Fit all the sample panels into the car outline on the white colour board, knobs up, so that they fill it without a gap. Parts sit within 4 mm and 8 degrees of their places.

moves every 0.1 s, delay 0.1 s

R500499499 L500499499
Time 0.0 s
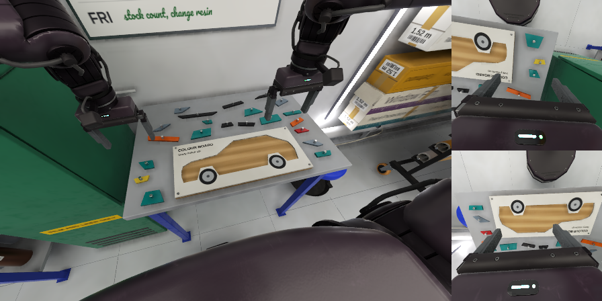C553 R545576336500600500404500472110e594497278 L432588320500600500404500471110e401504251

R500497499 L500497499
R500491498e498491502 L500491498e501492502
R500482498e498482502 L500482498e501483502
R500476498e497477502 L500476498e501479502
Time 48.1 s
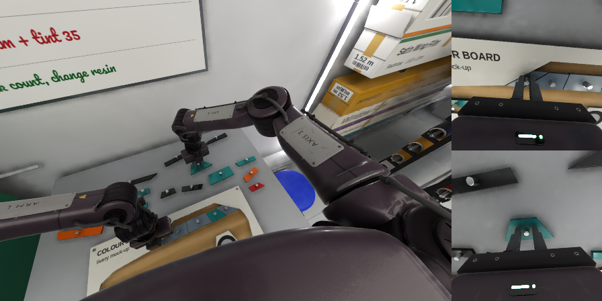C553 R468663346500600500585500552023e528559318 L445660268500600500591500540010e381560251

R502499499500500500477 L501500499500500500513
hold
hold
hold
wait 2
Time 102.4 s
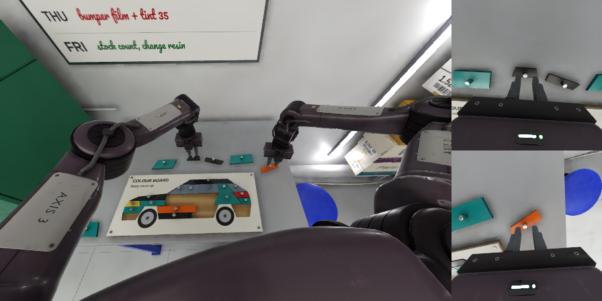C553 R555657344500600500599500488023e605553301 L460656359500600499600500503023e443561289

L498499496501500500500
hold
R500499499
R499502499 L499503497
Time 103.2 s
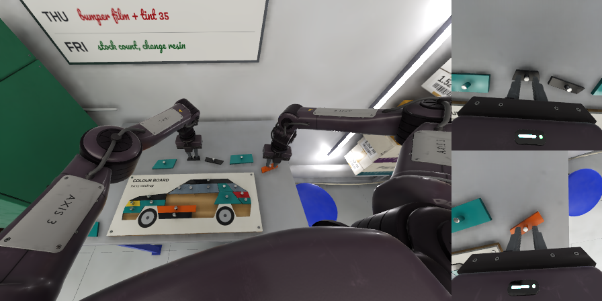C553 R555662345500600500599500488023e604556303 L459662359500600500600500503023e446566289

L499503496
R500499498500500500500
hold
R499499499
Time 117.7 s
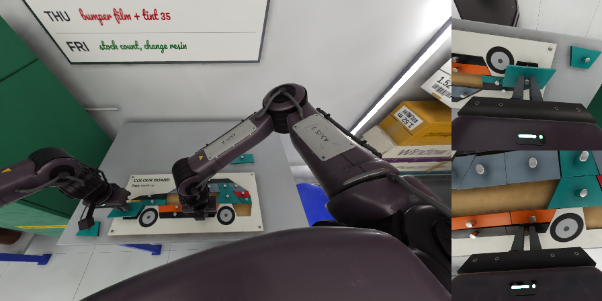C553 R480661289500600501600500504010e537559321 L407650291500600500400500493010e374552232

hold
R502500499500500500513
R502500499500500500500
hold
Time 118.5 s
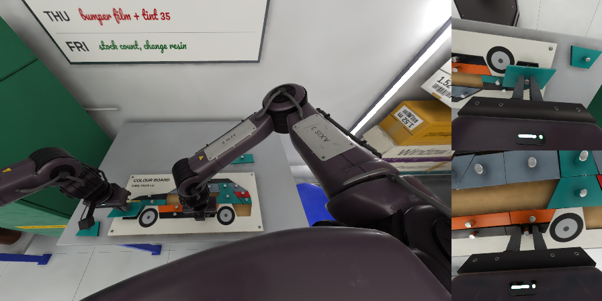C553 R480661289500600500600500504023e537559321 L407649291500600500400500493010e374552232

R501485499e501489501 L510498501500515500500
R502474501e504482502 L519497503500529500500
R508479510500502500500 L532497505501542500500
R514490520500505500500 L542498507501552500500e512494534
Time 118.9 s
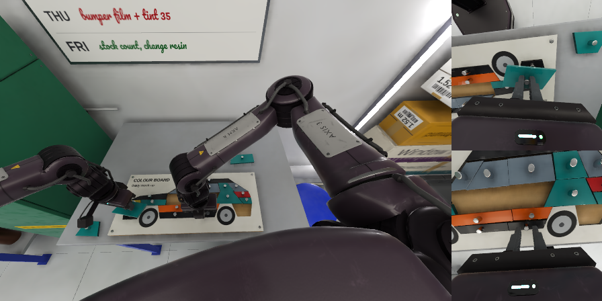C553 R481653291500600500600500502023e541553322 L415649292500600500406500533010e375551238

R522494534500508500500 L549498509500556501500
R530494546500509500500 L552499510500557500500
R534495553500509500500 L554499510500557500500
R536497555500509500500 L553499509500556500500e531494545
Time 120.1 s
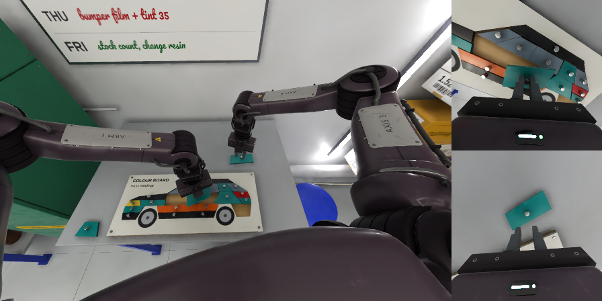C553 R520654355500600499592500462023e574549319 L477651304500600500597500524010e417543284

R505510509 L509506500501523499500
L502501499501508499500
R499499498
hold
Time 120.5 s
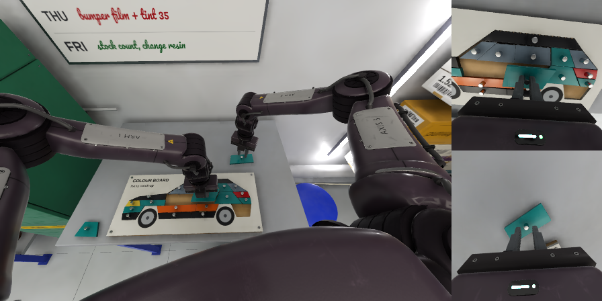C553 R521657358500600500591500459023e574551319 L480652305500600500600500504010e420543285

hold
hold
L499500499
R498499499 L498500499
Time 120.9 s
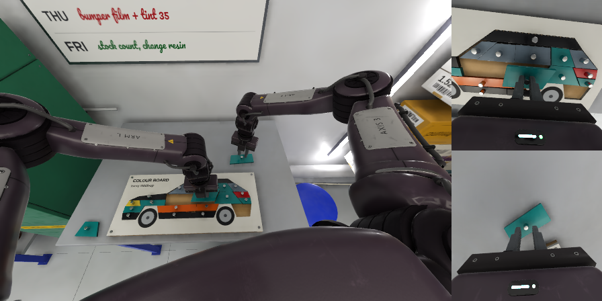C553 R521657358500600500591500459023e574551319 L480652305500600500600500504010e420543285

hold
R499499498
hold
hold
R500504498 L498508497493501500500
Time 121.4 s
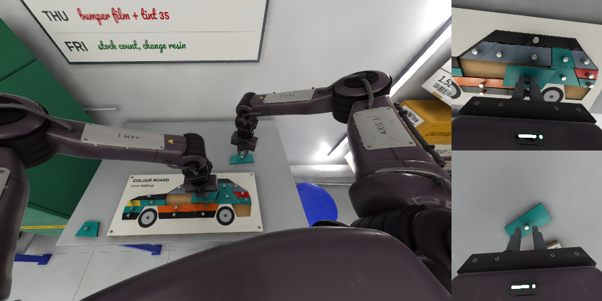C553 R521657358500600500591500459023e574551319 L480652305500600500600500504010e420543285

R499508498 L496516496486501500500
R499509499 L496516497490500500500
R499507500 L498511499
R500506498 L501505502
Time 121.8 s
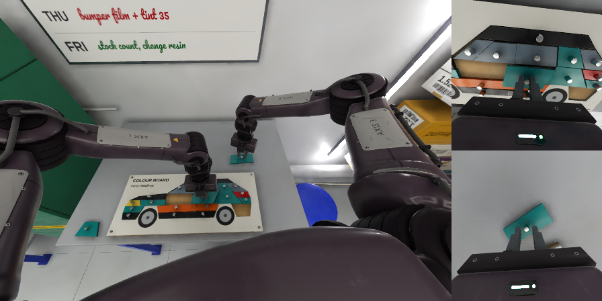C553 R521660358500600500591500459023e573553319 L478658304500599487600500503010e423548286

R500506497 L503501504501500500500
R500506498 L503503501507500500500
R499505499 L501505498513500500500
Re494500502 L499503497510500500500e496497499
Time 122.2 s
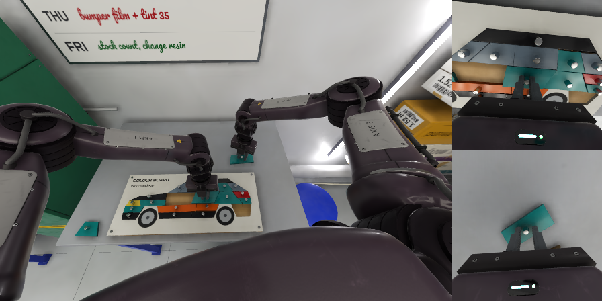C553 R521663358500600500591500459023e572555320 L480660305500600494600500503010e422549286

L499501498504500500500
R500499499
hold
R500499499500500500476 L500500498500500500513
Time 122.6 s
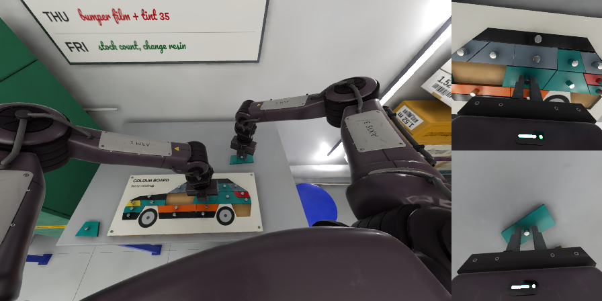C553 R521664358500600500591500459023e572555320 L480661305500600500600500503010e423548287

hold
hold
hold
hold
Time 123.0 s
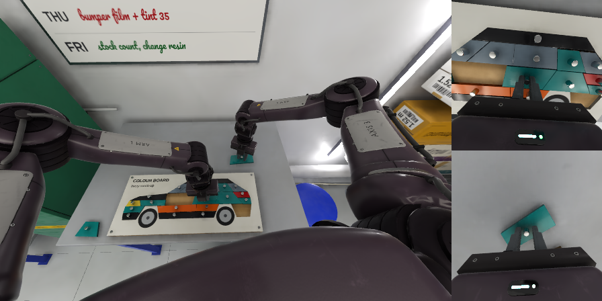C553 R521664358500600500591500459011e572555320 L480661305500600500600500503023e423548286

hold
R500497499 L499497499
R500484499 L499484499
R498470498500498500500 L497473499500498500500
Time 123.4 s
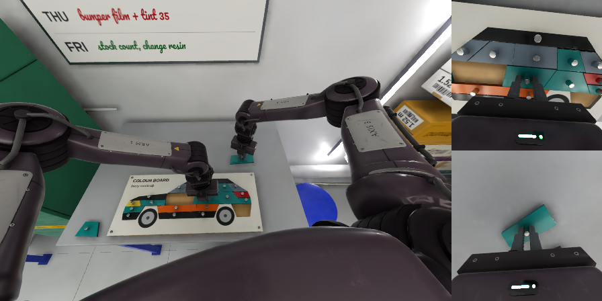C553 R521662358500600500591500459011e573553319 L480659305500600500600500503023e422547286

R492467493500487500500 L488479495500488500500
R484473486500475500500 L476490492500475500500
R473481479500464500500 L459494489500463500500
R466488474500456499500e477485504 L445493486500455500500e450499471
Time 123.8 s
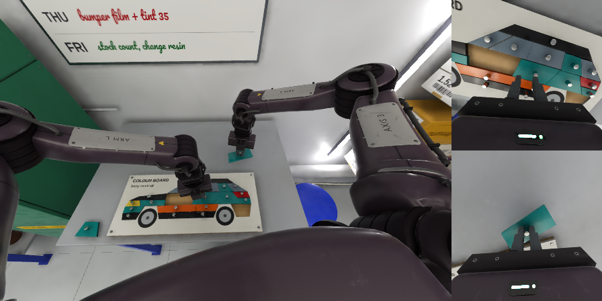C553 R516651354499600500599501484011e573548320 L472653303500600500596500529023e414544283

R460494469500452499500e470486504 L436495482500452500500e445499462
R458497467500452500500e467490504 L434497481500452500500e448502455
R458499466500452500500e464492503 L433499481500451500500e452504448
R459499466500452501500e461493501 L433500481500451500500e458505443
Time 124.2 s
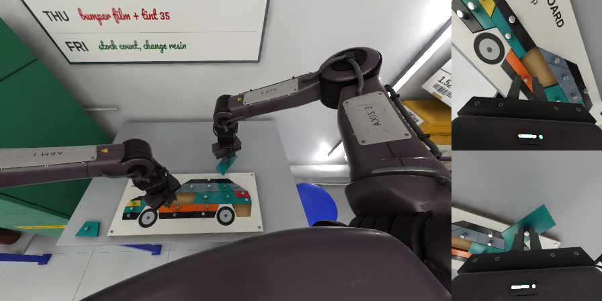C553 R497649339500600500579499562011e559541321 L441651295500600500543500590023e387545260

R459499466499452501500 L433500481500452501500e465505442
R459499467499452500500 L433500481499452501500e472507441
R459499467500452500500 L433499482500452500500e479506441
R458499467500452501500 L433499482500452500500
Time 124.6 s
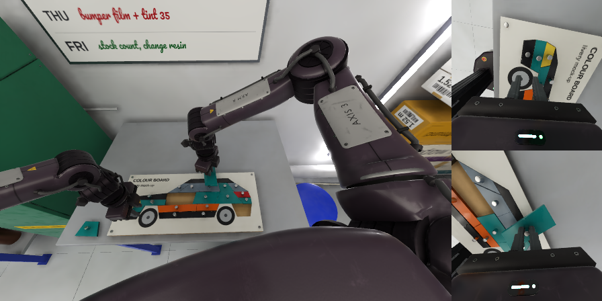C553 R481648327501600500526500597011e545537320 L415651288500600500480500598023e376546240

R458499467500452501500 L433499482500451501500
R460500468500452500500 L436500482499452501500
R463500471500452500500e461500483 L440502483499452500500
R468503474500453501500e469511487 L447506485500453500500
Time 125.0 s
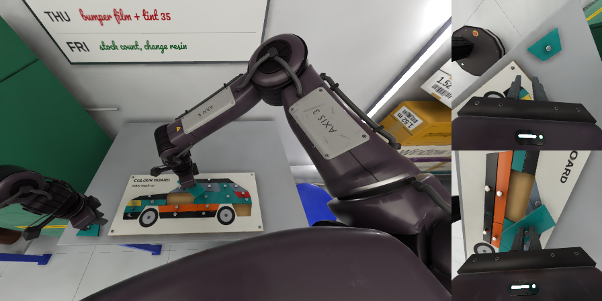C553 R461649311501600500446500584011e522535313 L383652280501600500413501550023e372552214

R477507480499458501500e481519494 L461511489500458501500
R486509487500466500500e487522497 L475514494500466501500
R494506494500481500500e492514498 L489510497500480501500
R499502497500494500500e496507499
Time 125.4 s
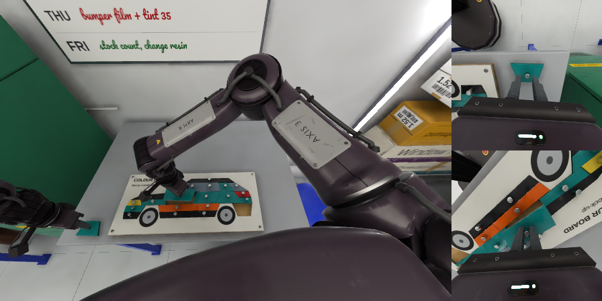C553 R453652305500600500412500548011e517542311 L371657276501600500400501502023e373553210

hold
R502499499
L501499499
hold
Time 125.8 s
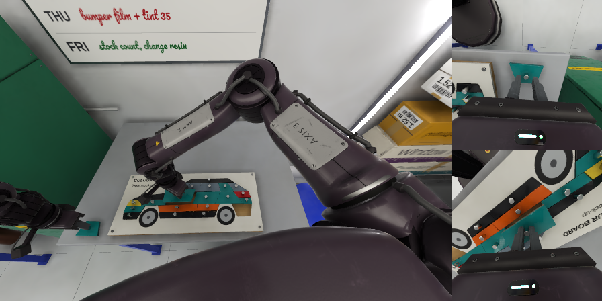C553 R453653305500600500412500548011e516543311 L371657276500600500400500502023e372553210

hold
R502499500 L502498500
hold
hold
hold
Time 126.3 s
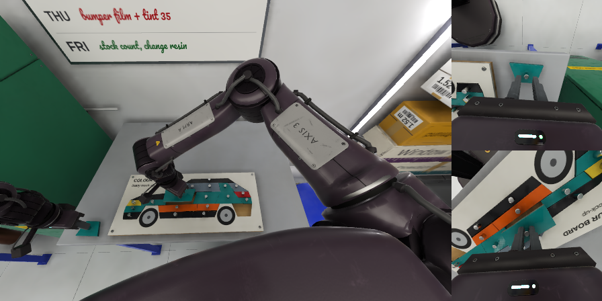C553 R454653305500600500412500548011e517543311 L371657276500600500400500502023e372553210

R502507500507499497500e489507494 L502502499
R503514500512498495500e479514488 L502505500
R502514498509498496500e485517492 L501506499
R501509498504499499500e495514498 L501505499
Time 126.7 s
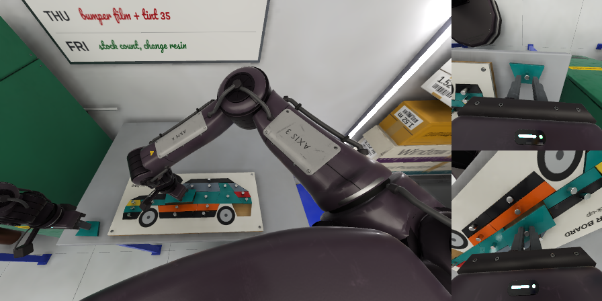C553 R454657305505599511411499546011e512547309 L371659276500600500400500502023e372553212

R501505500e499512500 L502505500
R500502500e500508501 L502504500
R500501500500500503500e505507504 L501503500
R501502499501500505500e510507508 L501504499
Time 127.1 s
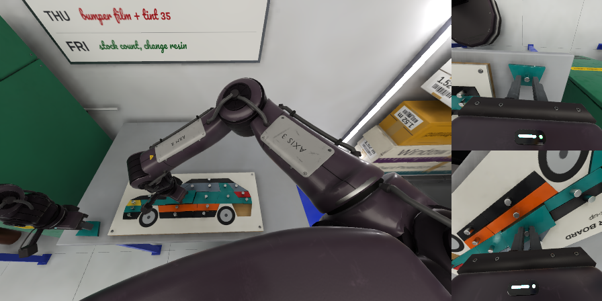C553 R453659305504599512411498546011e512550309 L371661276500600500400500502023e372553212

R502501497501500504500 L501504498
R502500496499500502500e504508504 L501504499
R502502498493500500500e506511504 L501504499
R502505500488500500500 L501503499
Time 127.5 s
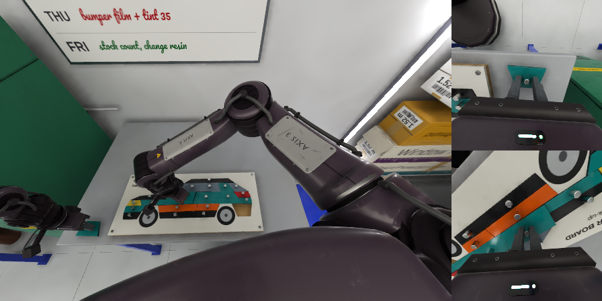C553 R454660305500600509411496546011e517554313 L371664277500600500400500502023e372554214

R501503501490500501500
hold
hold
hold
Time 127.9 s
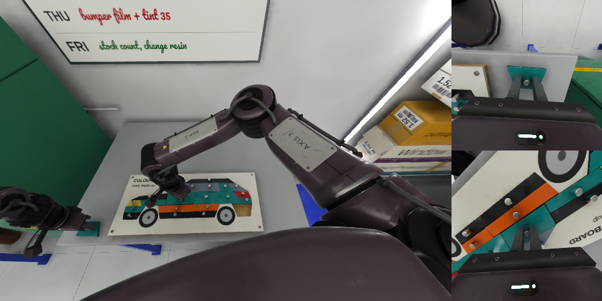C553 R454661305499600500411500546011e519556313 L371664276500600500400500502023e372554214

hold
hold
R501500500500500500513 L502499500500500500476
hold
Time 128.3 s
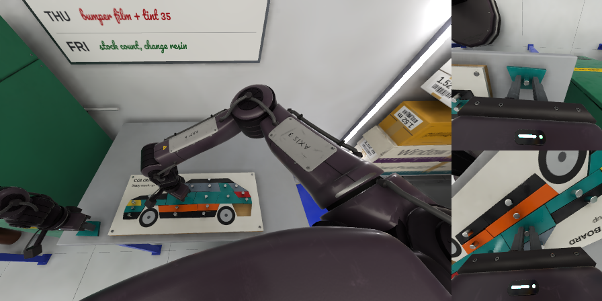C553 R453661305499600500411500546011e519556313 L371664276500600500400500502023e372554214

hold
hold
hold
L501499499
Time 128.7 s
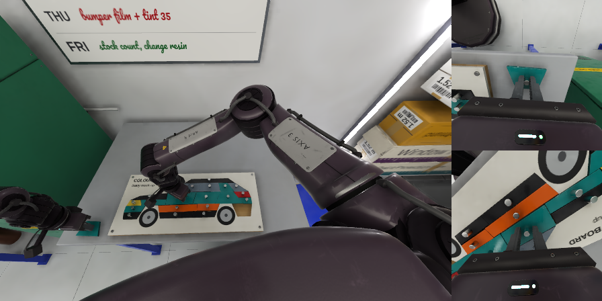C553 R453661305500600500411500546024e518556313 L371664276500600500400500502011e372554214

hold
hold
R502491499 L501491499
R502477499 L501477499
R507474499500502500500 L508468500500505500500
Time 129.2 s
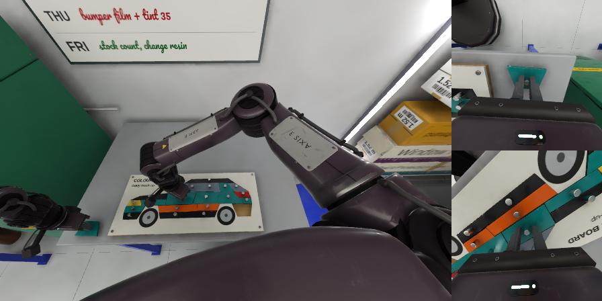C553 R454657305499600500411499546024e520553314 L371660276500600500400500502010e372553211

R517484500500505499500 L520469501500515500500
R531492501500508500500 L535476503500525501500
R545493503500511500500 L551484506499533501500
R554494504500512500500 L563491508499538500500
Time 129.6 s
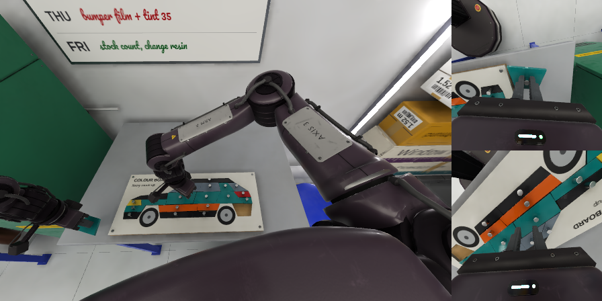C553 R466652306500600500417500556024e532549319 L385650278499600500407499536010e373552212

R560497504500513500500 L570496508499540500500
R562499503500513500500 L572499507500539499500
R562499502500512500500 L572499507500538499500e507493552
R562499502500512499500 L572499507500539499500e514492562
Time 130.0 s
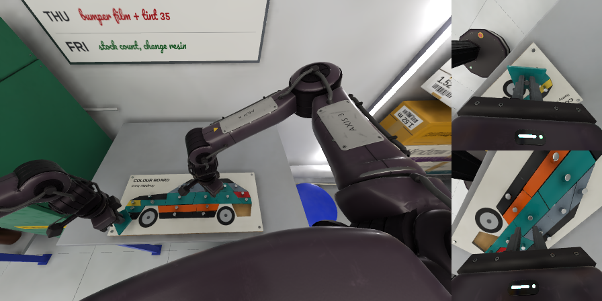C553 R492651307499600500430499571024e556548323 L415649282500600500444500583010e373550230

R562500503500513499500 L572499507500539500500e521496566
R562500504500513500500 L573500507500539499500e530497568
R563500503499513500500 L573499507500539499500
R563500503499513500500 L573499507500539500500
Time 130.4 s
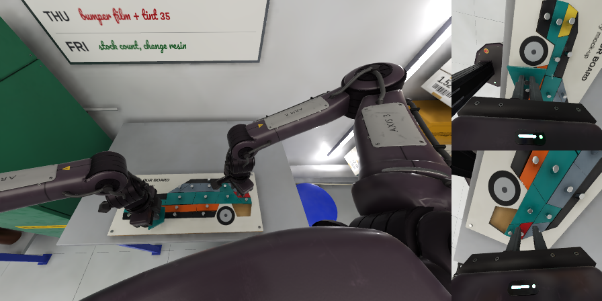C553 R519651309499600500445500584024e584547316 L446649285500600500501500600010e386549259

R562500502500513500500 L573500507500539500500
R561499503500512499500e560510456 L572499507501538499500e562499550
R561500503500512499500 L572499507501538499500
R562500503500513499500 L571499507500539499500
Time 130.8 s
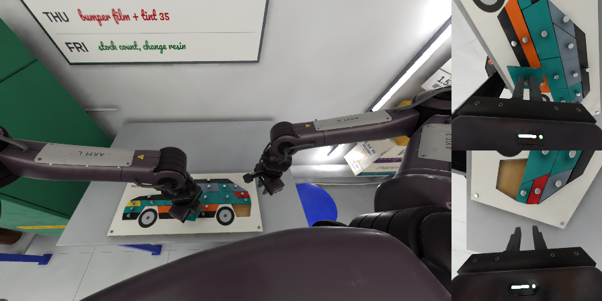C553 R545651311499600500462500593024e611550296 L478649289499600500557500582010e412549282

R561499502500513499500 L571499507500539499500
R557499502500513500500 L567500506500539499500
R552500502500513500500 L561502505501539499500e565496508
R543499501500512499500e512509462 L549505505501536499500
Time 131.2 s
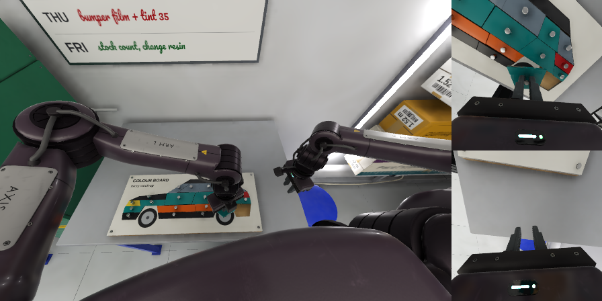C553 R570651313499600500481500598024e625555270 L507649293499600499593501536010e441548290

R530498501500511499500e507502477 L534508503501531499500
R516499501500508499500 L519508502500522499500
L506505500500510499500
hold
